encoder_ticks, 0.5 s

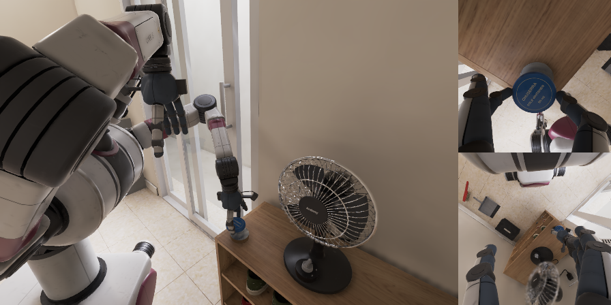R joints 170 19 104 99 -44 -107 2, 459 -26 471, 0 0 -100, 0 100 0, 126, tips 0 -75 145, 23 74 147, 0 74 147, -23 74 147. L joints 148 33 54 117 -91 -59 155, 606 139 66, 9 -2 -100, -25 -97 -1, 72, tips 0 45 145, 23 -86 142, 0 -44 146, -23 -77 145. Torso joints 13. Camera 623 -503 629, -4 92 -39, 100 2 -5
3978,2262,3228,3172,1543,836,2073,126,0,-75,145,23,74,147,0,74,147,-23,74,147,3729,2423,2662,3378,1016,1379,3817,72,0,45,145,23,-86,142,0,-44,146,-23,-77,145,13

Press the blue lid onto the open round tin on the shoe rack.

3977,2262,3228,3172,1543,837,2073,126,0,-75,145,23,74,147,0,74,147,-23,74,147,3716,2380,2655,3349,1008,1366,3834,57,0,39,145,23,-88,140,0,-35,146,-23,-78,145,13
